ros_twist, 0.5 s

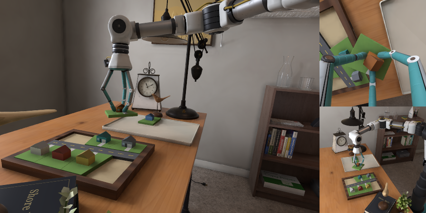R 569 -401 124, -4 5 -100, -84 -54 0, 29, tips 0 -21 199, 17 9 199, -19 11 199. Base. Camera 312 265 297, 15 -96 -22, -98 -17 7

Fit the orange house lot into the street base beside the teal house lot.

twist: {linear: {x: 0.175, y: 0.137, z: -0.037}, angular: {x: 0.08, y: 0.01, z: -1.03}}
gripper: {position: 0.014}
thumb: {thumb_x: 0.000, thumb_y: 0.000, thumb_z: 0.000}
index: {index_x: 0.000, index_y: 0.000, index_z: 0.000}
middle: {middle_x: 0.000, middle_y: 0.000, middle_z: 0.000}
cmd_vel: {linear: {x: 0.000, y: 0.000}, angular: {z: 0.000}}
